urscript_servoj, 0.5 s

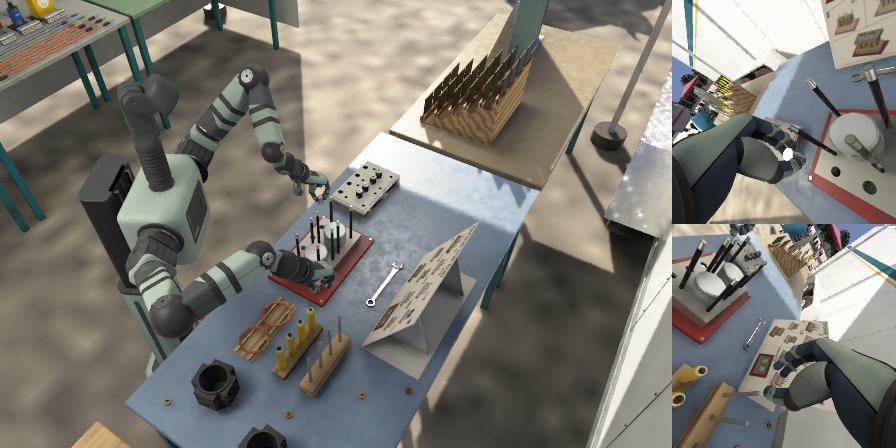R joints 132 55 65 112 54 -11 -77, 502 -200 282, 11 -9 -99, 68 74 1, 22, tips 13 22 104, 20 57 105, 5 57 105, -8 34 55. L joints 140 27 42 132 67 13 35, 456 220 200, 5 -3 -100, -85 -52 -3, 12, tips 12 -27 104, 20 -51 105, 5 -52 106, -8 -37 47. Torso joints 720. Base. Camera 619 -1017 1428, -6 67 -74, 100 8 -1
servoj([2.3069, 0.9621, 1.1319, 1.9492, 0.9399, -0.1981, -1.3415]) # right
rq_move(185) # right
set_thumb([0.013, 0.022, 0.104]) # right
set_index([0.020, 0.057, 0.105]) # right
set_middle([0.005, 0.057, 0.105]) # right
set_ring([-0.008, 0.034, 0.055]) # right
servoj([2.4470, 0.4731, 0.7357, 2.2983, 1.1695, 0.2265, 0.6040]) # left
rq_move(218) # left
set_thumb([0.012, -0.027, 0.104]) # left
set_index([0.020, -0.051, 0.105]) # left
set_middle([0.005, -0.052, 0.106]) # left
set_ring([-0.008, -0.037, 0.047]) # left
set_torso([0.720])
set_base([0.000, 0.000, 0.0000])

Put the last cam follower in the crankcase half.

servoj([2.3082, 0.9645, 1.1324, 1.9541, 0.9407, -0.1963, -1.3397]) # right
rq_move(186) # right
set_thumb([0.013, 0.021, 0.104]) # right
set_index([0.020, 0.056, 0.105]) # right
servoj([2.1330, 0.3799, 0.6396, 2.2320, 1.1067, 0.5247, 0.7086]) # left
rq_move(255) # left
set_thumb([0.013, -0.038, 0.101]) # left
set_index([0.019, -0.048, 0.104]) # left
set_middle([0.005, -0.046, 0.103]) # left
set_base([0.000, 0.000, 0.0001])
